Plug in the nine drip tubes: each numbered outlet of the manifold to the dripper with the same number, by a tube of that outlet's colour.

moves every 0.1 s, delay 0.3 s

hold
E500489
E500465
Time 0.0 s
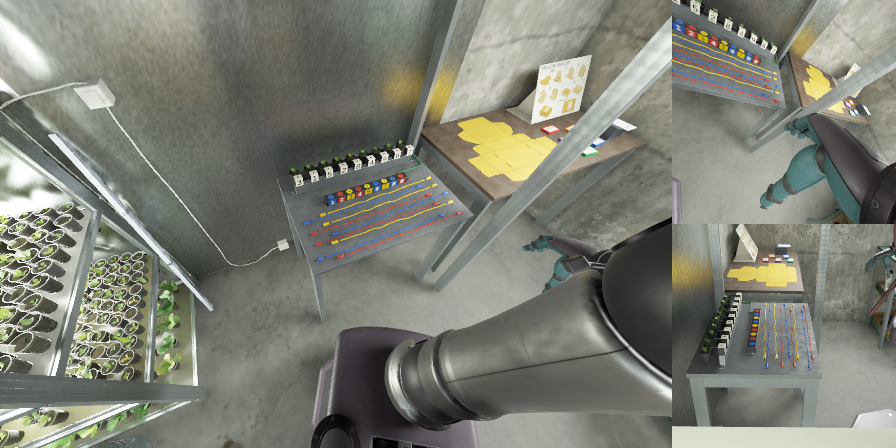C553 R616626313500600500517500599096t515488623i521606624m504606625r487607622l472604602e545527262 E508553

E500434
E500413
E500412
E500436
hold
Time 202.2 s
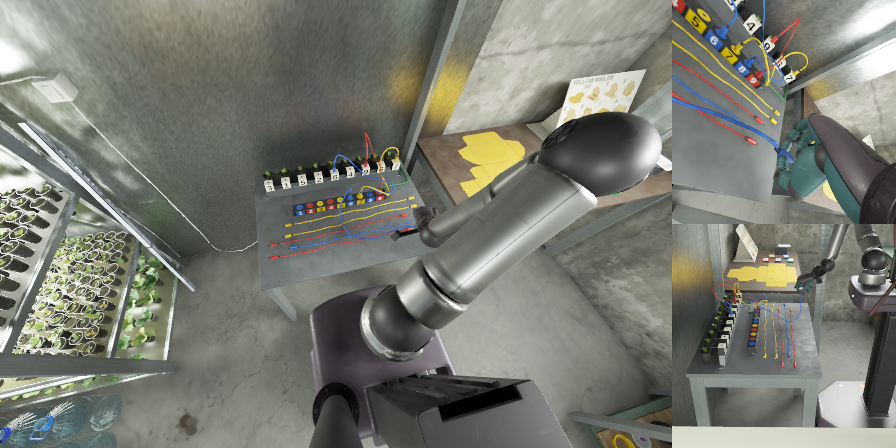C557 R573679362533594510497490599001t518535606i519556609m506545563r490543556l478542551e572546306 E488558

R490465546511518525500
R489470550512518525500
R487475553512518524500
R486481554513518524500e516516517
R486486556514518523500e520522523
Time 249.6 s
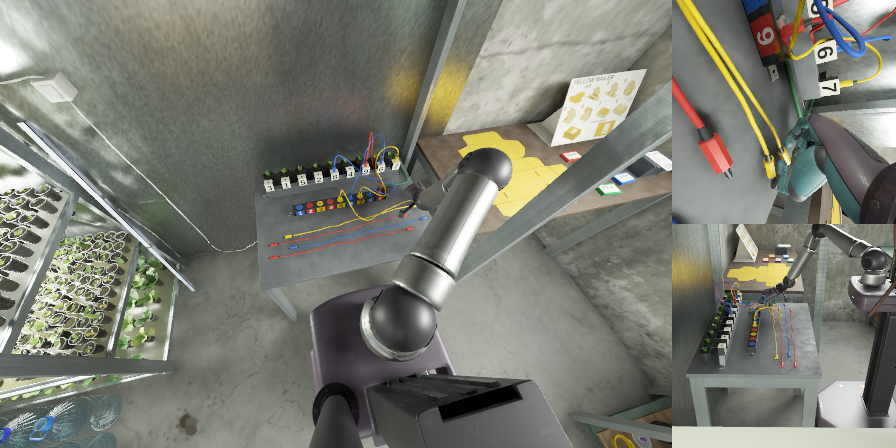C557 R589712419549584523458500591012t517528606i517566608m506544574r490540566l479539560e574589342 E488558

hold
Rt501500501
Rt501505501i501496501
hold
Ri501495500
Rt500502500i500495500
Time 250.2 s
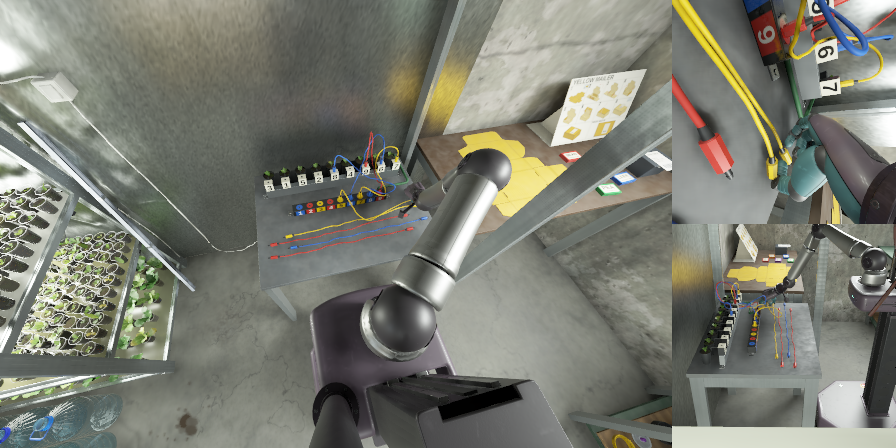C557 R590713419550584523458500591012t517528606i517566607m506544574r490540566l479539560e575590342 E488558

Ri500495500
Ri500495501
Rt501496500
Rt501498500i500499500
Rt501503498i500498498m500500499r500500499l500500499
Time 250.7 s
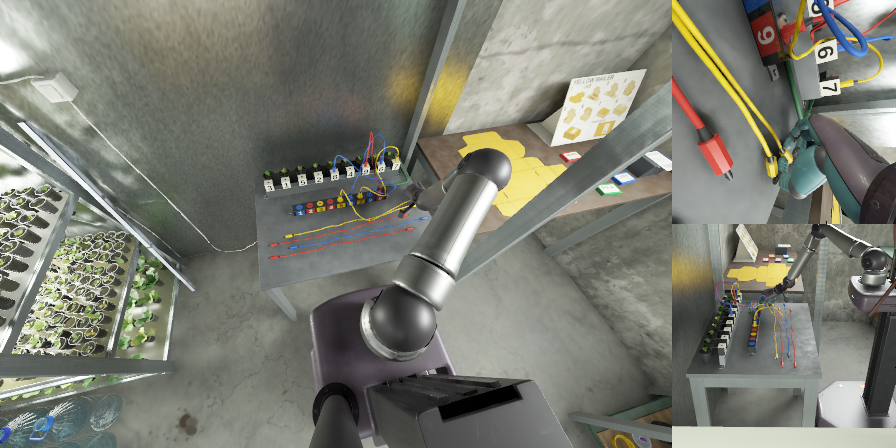C557 R589712419549584523458500591004t517533607i518561607m506544574r490540566l479539560e575590342 E488558

Rt501509497i501494497m500500497r500500497l501500497
Rt502511496i502492496
Rt501508497m500500497r500500497l501501497
Ri501492496m500500497r500500497l501501497
Rm500500497r500500497
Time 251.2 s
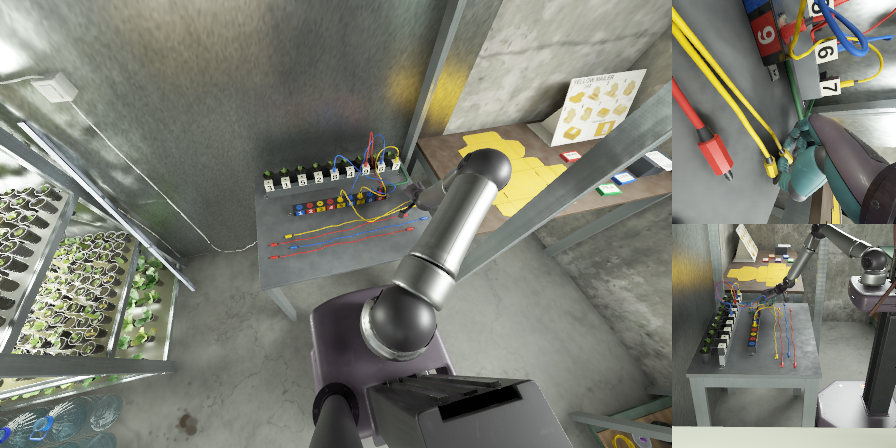C557 R589713419549584523458500591002t517533606i518558607m506544573r490540565l479539559e574590342 E488558

Rt501508496m500500497r500500497l500500498
Rm500500497r500500497l500500498
hold
Rm500500497r500501498l500501498
R499501498
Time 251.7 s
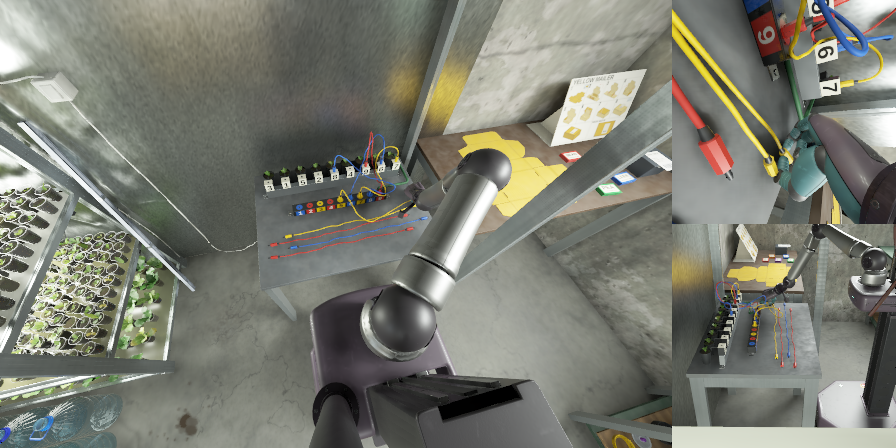C557 R589713419549584523458500591001t517534606i518558607m506544568r490540560l479540554e575590342 E488558

R499498498
R499495498m500501498r499501499l500501499
R499492498
R500490499t501505498i501493497r500501499
R500490499t501502499i501496498r500501499
hold
